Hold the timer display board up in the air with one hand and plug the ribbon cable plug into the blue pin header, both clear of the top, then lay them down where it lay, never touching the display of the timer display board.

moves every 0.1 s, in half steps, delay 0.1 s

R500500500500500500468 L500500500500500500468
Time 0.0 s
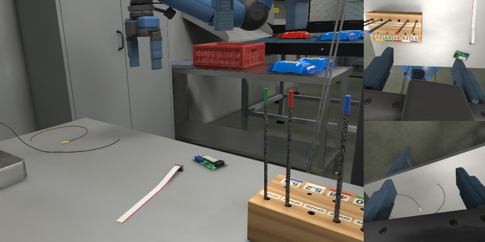C517 R472530475500600500567500426094e547497488 L521505352500600500433500574094e590471384

R505502488496508500500 L494502506500494502500
R514506467490522501500 L487506519498486506500
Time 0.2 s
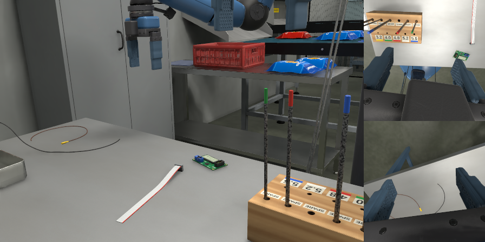C517 R472530475500600500566500425094e546496488 L521505352500600500433500574094e590471384

R519510451484534499500 L482510527496478506500
R522512440480544495500 L480512531498472504500
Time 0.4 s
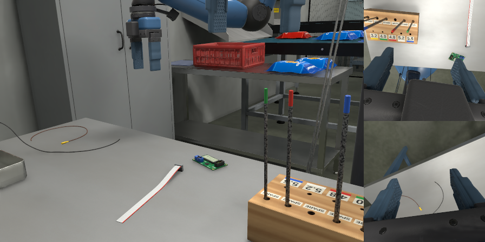C517 R474532468500600493555495417063e549497488 L519506355497600499426499567081e590473386

R524512438477548488500 L480510533502470502500
R524510442477548482500 L482510531504470496500
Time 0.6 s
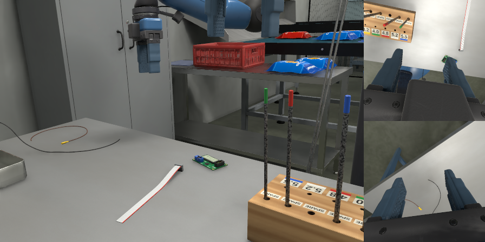C517 R476533463501599487543488410062e550498487 L517507358497600498420498561062e590473387

R522508446478546475500 L482510529504470494500
R523506448482544471500 L484510527502470496500
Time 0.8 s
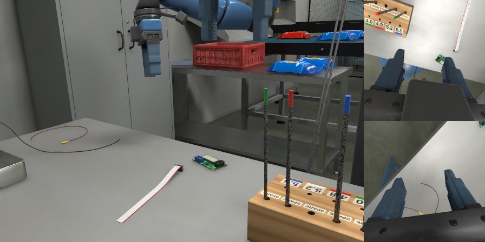C517 R479534456507597476520475405062e550498487 L515509362499600500413500548062e587471389

R523504450484544469500 L486508525500472498500
R525504452484544467500 L486506523500472500500
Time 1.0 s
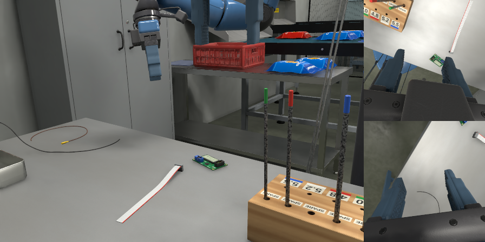C517 R482535450514594469501468405062e549498487 L513510365500600500408501538062e586470391

R525502452484544467500 L486506525500472502500
R523502452486544469500 L486508525500472502500
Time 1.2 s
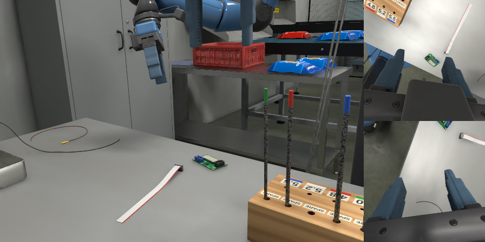C517 R484535444519590460480464409062e549497486 L511510367500600500404500528062e585470392

R521502452484546473500 L488508523500472500500
R519502451484550477500 L488508523500472500500
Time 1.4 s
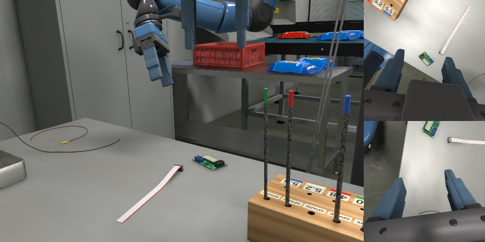C517 R486536439521585452461462416062e551498487 L510512370500600500402500517062e584469393

R517500451484550477500 L486506523500472500500
R517500453483550479500 L488506523500472500500
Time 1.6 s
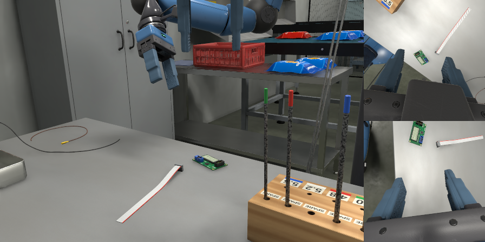C517 R488536434518581444443462427062e554499487 L508512372500600500400500507062e583468394

R515500455483550479500 L488506523500474500500
R515500455483550479500 L488508523500474500500
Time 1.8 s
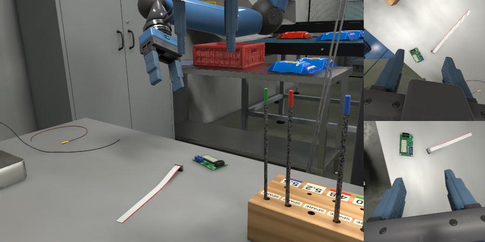C517 R490536430514577437431463439062e557500488 L507513374500600500400500499062e583468395

R515502455484550477500 L486506523500474502500
R515502455484550477500 L488508523500474502500
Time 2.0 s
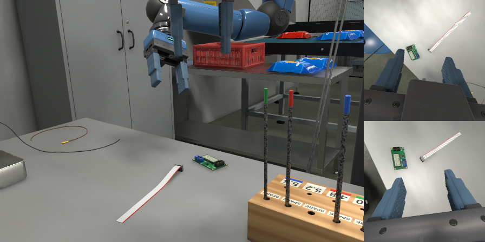C517 R491536423506571429415467460062e564502489 L505514377500600500401500486062e582467396

R513504455483550479500 L488508523500474500500
R511504457483550479500 L485506521500474500500
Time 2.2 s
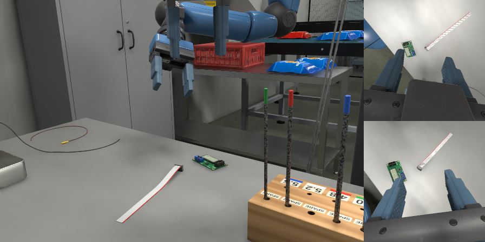C517 R493536418498566425406473479062e569502490 L504515380500600500403500476062e581466398

R511504459485550479500 L486506523500474500500
R511506459485550479500 L486508525500474500500
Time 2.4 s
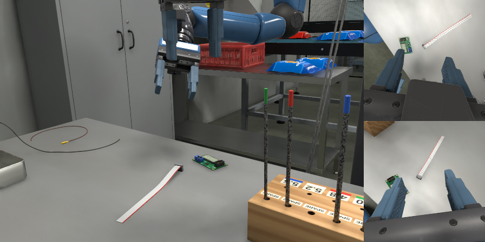C517 R494537414489562422402480499062e574503491 L502516382500600500406500466062e580465399

R509510459483550479500 L486508525500474502500
R505514462483550479500 L484508525500474502500
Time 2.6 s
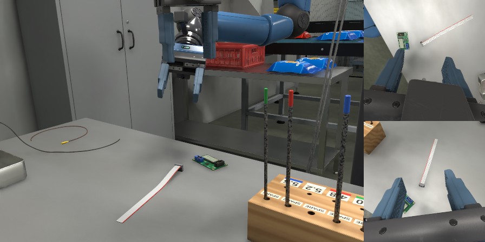C517 R495538409479558422402489519062e578503493 L500517385500600500410500457062e579464400

R504520468487540483500 L484508527502476500500
R502524474493524490500 L484508527502478500500
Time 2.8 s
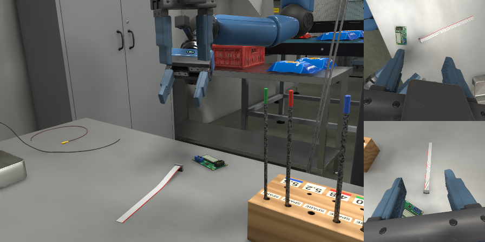C517 R495540405470556423406497534062e580503494 L499518388500600500414500449062e577462401

R501520484496512496500 L487508521500484500500
R499508492498504498500
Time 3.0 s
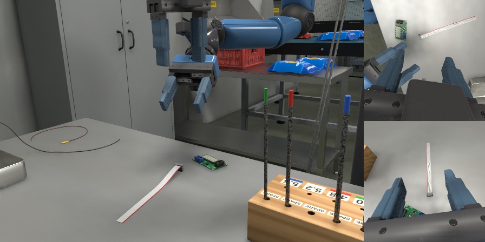C517 R495542403467555423408500539062e580503494 L497519391500600500418500443062e576460402

R502502498
hold
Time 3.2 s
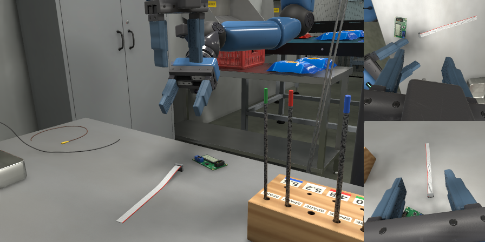C517 R495543403467555423408500539062e580503494 L497519391500600500418500443062e576460402

hold
hold
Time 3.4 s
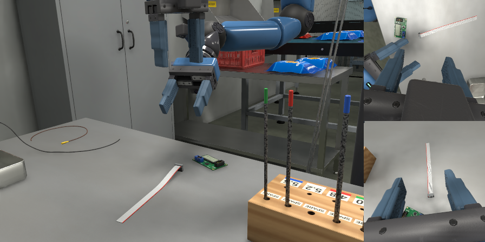C517 R496543403467555423408500539062e580503494 L497519391500600500418500443062e576460402

R500500502 L500502500
R500510502e500512500 L498510500e500512500
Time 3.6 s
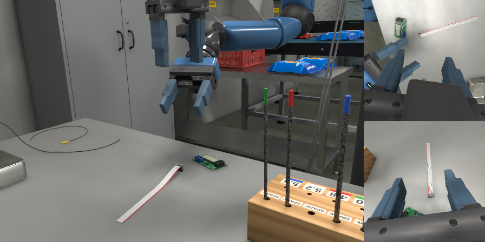C517 R496543403467555423408500539062e580503494 L497519391500600500418500443062e576460402

R500528500e500528500 L500526500e500528500
R500542500e500538500 L500542500e502540500
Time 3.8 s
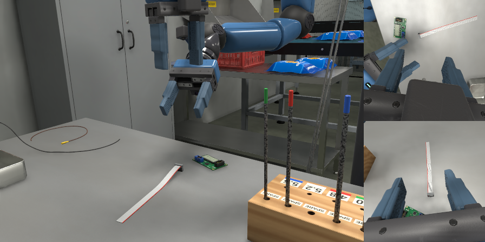C517 R496546403467555423408500539062e580506494 L497522391500600500418500443062e576463402

R500548500e498542498 L500550500e500542500
R500550500e498542500 L500550500e500544500
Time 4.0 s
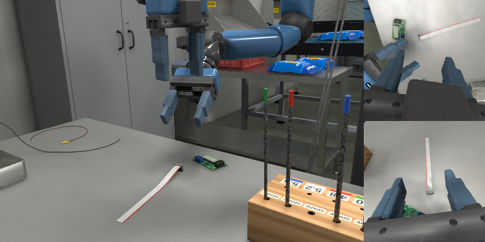C517 R496551403468555423408500539062e580511494 L497528391500600500418500443062e576468402

R500544500e500542500 L500542500e502544500
R500538500e500542500 L500536500e502544500
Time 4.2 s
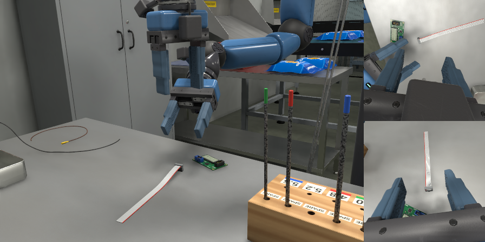C517 R496557403468555423408500539062e580515494 L497533391500600500418500443062e576473402

R500526500e500540500 L500528500e500542500
R500512500
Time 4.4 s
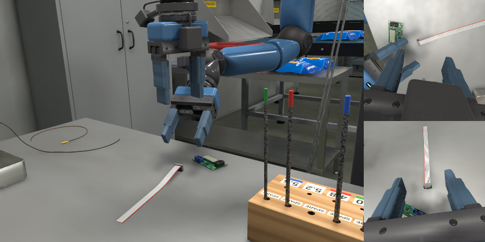C517 R495560403467555423408500539062e580520494 L497536391500600500418500443062e576477402

hold
hold
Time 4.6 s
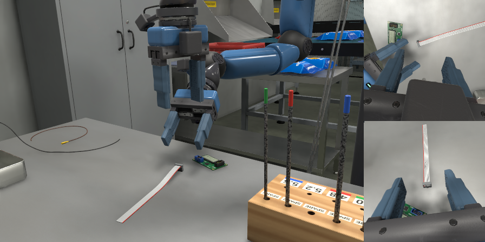C517 R495560403467555423408500539062e580521494 L497536391500600500418500443062e576478402

L502502502
hold
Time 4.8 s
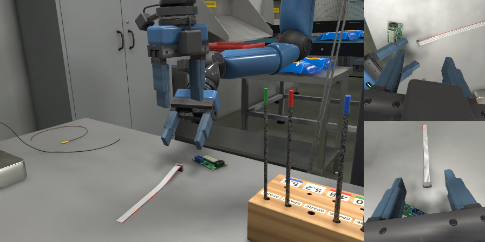C517 R495560403467555423408500539062e580521494 L497536391500600500418500443062e576477402

R500502498500500500470
R497508492500504500500
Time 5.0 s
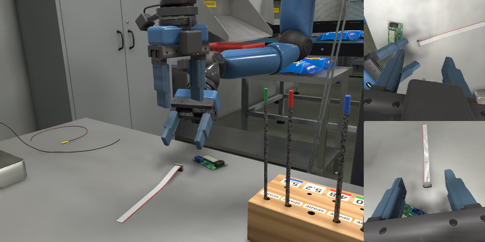C517 R495560403467555423408500539062e580521494 L497536391500600500418500443062e576478402

R493518484500508500500
R493526480500510500500
